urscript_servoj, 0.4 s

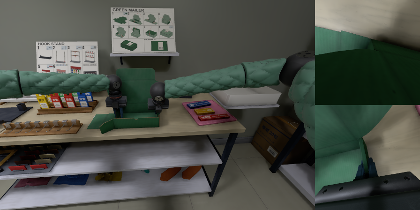R joints 109 33 -112 111 69 -68 85, 809 -62 39, 50 -1 -87, -2 -100 0, 8. L joints 106 39 -111 97 100 -77 56, 822 173 19, 1 0 -100, 1 -100 0, 22. Torso joints 451. Base. Head -5 29. Camera 154 -7 457, 87 -7 -49, -8 -100 0
servoj([1.8963, 0.5808, -1.9560, 1.9373, 1.2047, -1.1931, 1.4819]) # right
rq_move(236) # right
servoj([1.8527, 0.6773, -1.9351, 1.7005, 1.7502, -1.3496, 0.9763]) # left
rq_move(203) # left
set_torso([0.451])
set_base([0.000, 0.000, 0.0000])
set_head([-0.0812, 0.4996])

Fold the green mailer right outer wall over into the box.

servoj([1.8948, 0.5817, -1.9560, 1.9370, 1.2046, -1.1920, 1.4813]) # right
rq_move(243) # right
servoj([1.9110, 0.6964, -1.9097, 1.7323, 1.7928, -1.4049, 0.9862]) # left
set_base([0.000, 0.000, 0.0002])
